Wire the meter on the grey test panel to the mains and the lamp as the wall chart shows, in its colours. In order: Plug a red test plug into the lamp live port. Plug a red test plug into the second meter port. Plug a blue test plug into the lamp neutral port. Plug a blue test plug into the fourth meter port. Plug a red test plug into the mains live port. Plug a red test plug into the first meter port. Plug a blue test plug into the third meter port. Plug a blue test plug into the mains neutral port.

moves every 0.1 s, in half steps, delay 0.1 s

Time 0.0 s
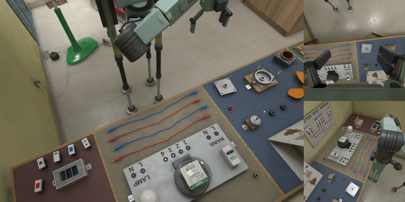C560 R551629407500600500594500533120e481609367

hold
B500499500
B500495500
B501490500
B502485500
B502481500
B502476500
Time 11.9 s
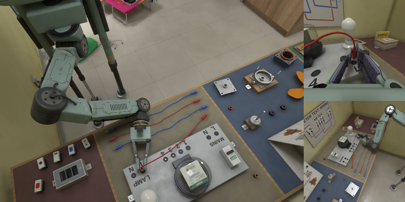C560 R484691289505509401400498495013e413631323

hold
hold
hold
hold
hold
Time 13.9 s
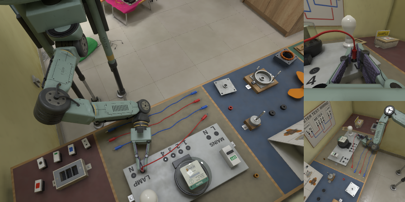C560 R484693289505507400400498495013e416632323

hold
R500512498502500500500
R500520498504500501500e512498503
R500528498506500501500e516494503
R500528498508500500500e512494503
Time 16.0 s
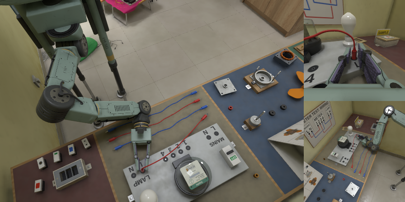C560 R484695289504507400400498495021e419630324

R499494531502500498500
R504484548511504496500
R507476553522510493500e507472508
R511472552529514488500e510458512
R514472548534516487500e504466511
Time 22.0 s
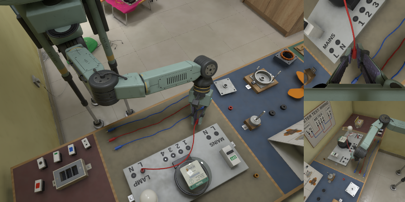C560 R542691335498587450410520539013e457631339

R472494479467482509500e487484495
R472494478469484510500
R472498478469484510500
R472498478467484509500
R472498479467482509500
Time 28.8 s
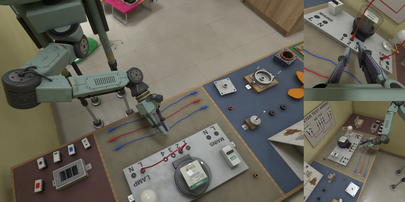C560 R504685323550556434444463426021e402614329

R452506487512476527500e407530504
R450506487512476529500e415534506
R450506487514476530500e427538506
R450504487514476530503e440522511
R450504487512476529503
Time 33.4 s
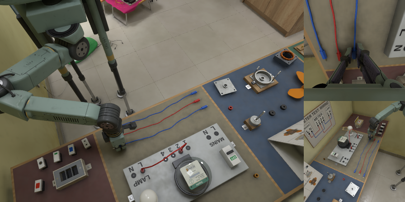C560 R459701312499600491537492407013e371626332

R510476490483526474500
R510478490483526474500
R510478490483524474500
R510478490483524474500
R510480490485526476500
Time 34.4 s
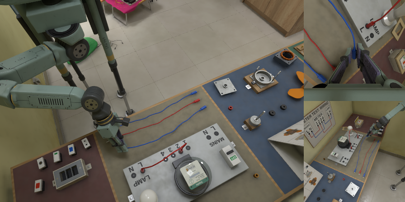C560 R464690307530585457482460410013e356626340

R513496488483526476500
R513498488483526474500
R513498488483526474500
R511498488483524476500
R511500488485524476500
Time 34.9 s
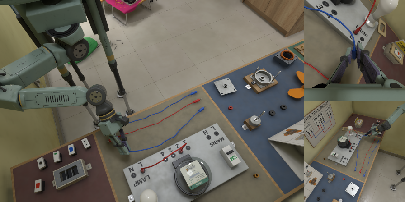C560 R467689304535569437452456424013e356635338

R511498488485526476500
R512498490483526476500
R513498488483526476500
R511500488483526476500
R509500488485524476500
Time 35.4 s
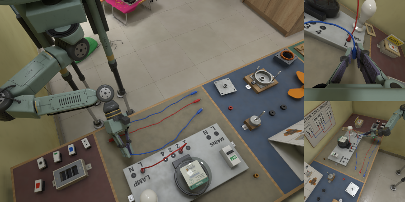C560 R471688301532549419425460447013e364650331

R510500490485524476500e555472475
R510500490485524476500e584388473
R510496490482526478500e606368476
R509496488485526476500e606410484
R509496488485526474500e597454489
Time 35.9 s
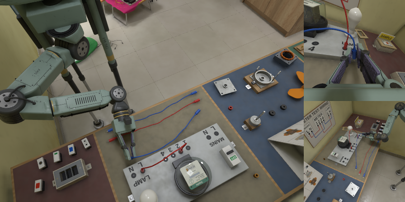C560 R473688298523532408410471468013e380635326

R509498486485526474500e588484489
R508502481485526476500e578506490
R507506469487524477500e567510494
R504512456488522479500e548512494
R500514453491518484500e536510496
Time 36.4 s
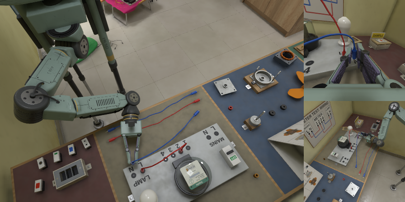C560 R475688293506515401401489492013e401630323

R499514459492512488500e525510497
R499508475495506495500e512502501
Re502502500
R498500500
hold
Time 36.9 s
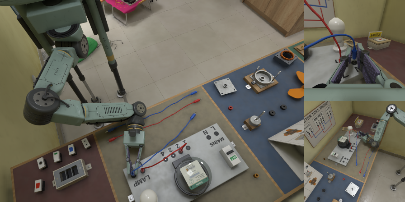C560 R475691284498509400400498502013e407632323

hold
hold
hold
R502502500
R502504500e508500500
R500508500e510500500
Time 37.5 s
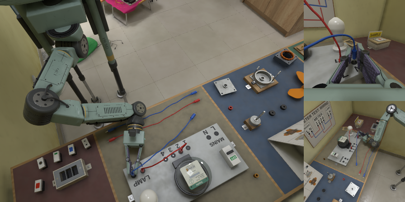C560 R475691285498509400400498502013e407632323

R500510500e508498500
R500512500500500498500e508500502
R500510498
R500508500500500500500
hold
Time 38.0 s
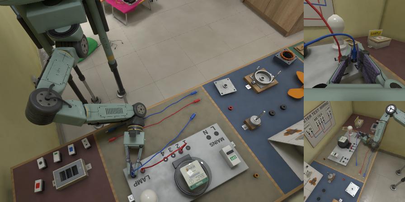C560 R475693284498508400400499502013e409632323

hold
R500512500e506498499
R500520498504500499500e512498501
R500526498506500499500e510498500
R500528498508500500500e510496502
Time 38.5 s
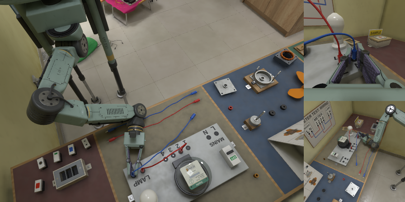C560 R475694284497508400400499503013e411632323

R502528498
R502518500
R502512500504498501500
R502506502500498500500
R502500502
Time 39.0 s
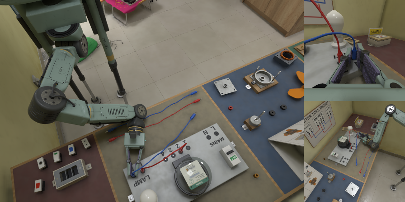C560 R475696284497508400400499502013e413631323

R502496502502500500500
hold
hold
R502496502500498500510
R502496502500498500508
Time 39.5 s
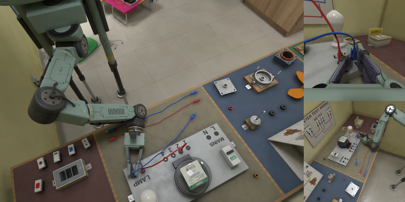C560 R475696284497509400400499503013e412631323

hold
hold
hold
hold
R499498514
R502494529502502498500
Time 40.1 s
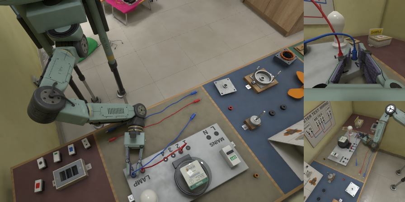C560 R475695285498509400400499502021e412630323

R507484544509504496500
R511476554520508492500e508472508
R511472554529510490500e509454514
R516470551533512489500e498464510
R518474547534512487500e491484504
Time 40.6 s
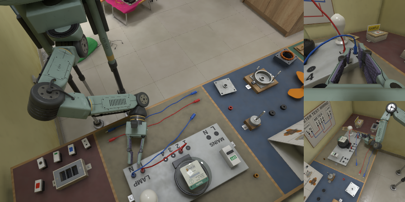C560 R477691296494521402400503506021e413625325

R521478546536512487500
R529482547536512487500
R539486547533512489500
R551494546533512489500e536494506
R562502546533512489500e547490508
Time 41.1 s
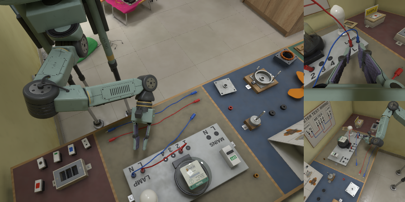C560 R484685308489551415402510519021e413624325

R568504546534512487500e548508504
R568506546536512487500e546514504
R570508546536512487500e548514506
R572506546534512487500e550518507
R572506546534512487500e548502513
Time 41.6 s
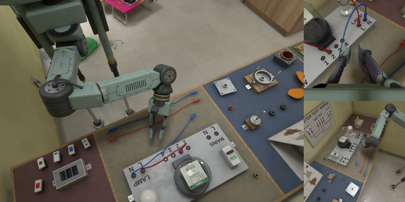C560 R501686320487576436407512534021e426625327

R570506546534512487503e544500514
R570504546534510487500e543512511
R570506546536510485500e539528507
R572506546536512485500e541534507
R572506546534512487500
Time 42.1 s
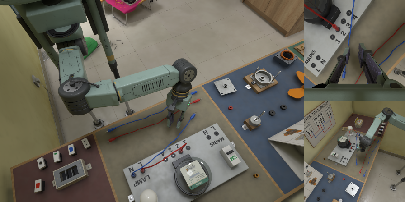C560 R520687333491593464412510547024e438629330

R572506546534512487500
R568510544534512487500
R557522537532510486500
R546534531532510486500
R525538518525508489500
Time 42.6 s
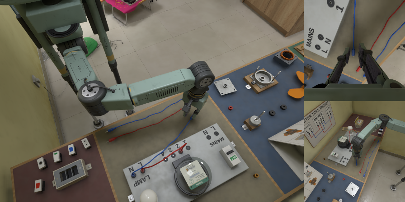C560 R538690344500600494419503559024e449638332

R509536506516506493500
R500522500507502495500
hold
hold
R498510500
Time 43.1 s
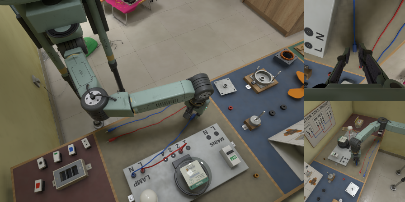C560 R541697346506600507422500562024e448645331

R497522497
R497532497
R497534497
R498530498
R498520498
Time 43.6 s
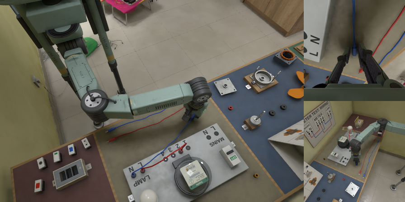C560 R540702346506600507422500562024e447648331

R500510500
R500506500498500502476
hold
R500504500500500500500
hold
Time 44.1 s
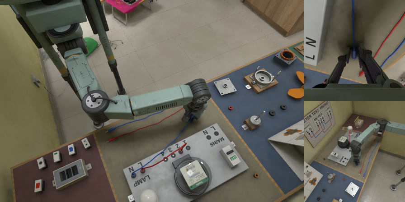C560 R540705346505600506422500562020e448648331

hold
hold
hold
hold
R500488498494498501500
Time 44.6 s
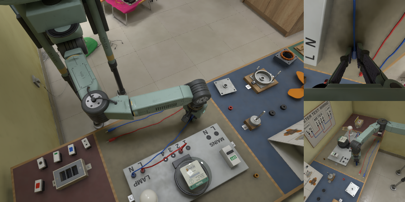C560 R540705346505600507422500562013e447649331

R497474495487494503500
R488464487476490505500
R480464479470486508500
R475466474465484509500
R475470474463484510500
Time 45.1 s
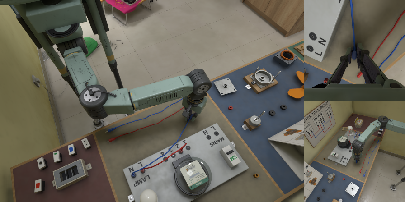C560 R537698343501599489417507555013e448642331

R475472474463486510500
R475474474465486509500
R473476472465484509500
R472482471465486509500
R470486471465486509500e491476502
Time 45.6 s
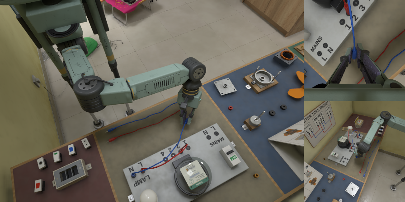C560 R530691336497591458409516539013e447630333

R470490471465486509500
R468492468465484511500
R468496468467486511500
R468496468465486509500
R468498468465486509500
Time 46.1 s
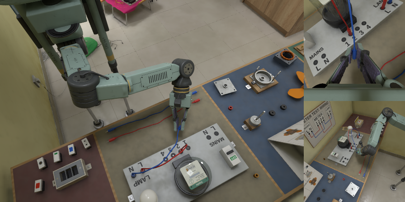C560 R521689327498570429403517519013e443623334

R468498466465484509500
R468498468465486509500
R468496468465486509500
R468496468465486509500
R468498468465486509500
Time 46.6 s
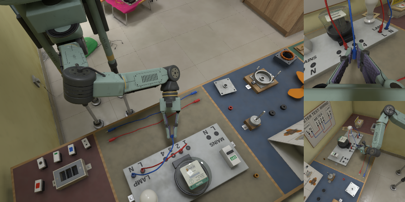C560 R514688319504547412401513503013e441619334

R468498468465484509500
R470498467465484509500
R474500461467486509500
R486508454470488508500
R496512446474490507500e491530484
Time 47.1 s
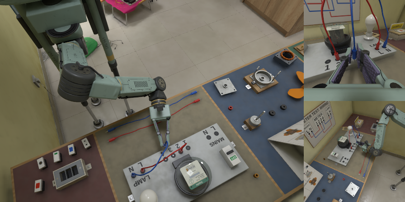C560 R506688310514519403401503486013e439616334

R502512451483492504500e488534481
R505512460489494504500e492522488
R505506479494496501500e500508498
hold
R498500500500500500500
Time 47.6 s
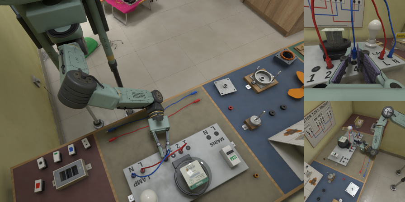C560 R507691300519507402402498481013e438622332

R498500500
hold
hold
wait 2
R502502500
R502504500
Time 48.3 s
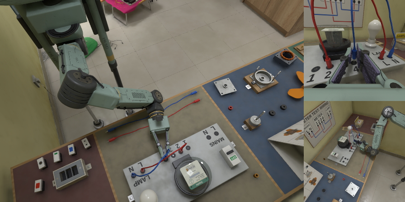C560 R507691300519507402402498481013e438622332

R502508500
R500510500
R500512500
R500512500
hold
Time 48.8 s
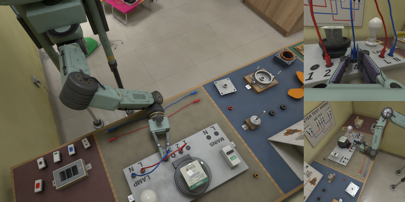C560 R507693300519507402402498481013e439623332

hold
hold
R500512498
R500520498504500501500
R500526498506500501500
R500530498507500504500
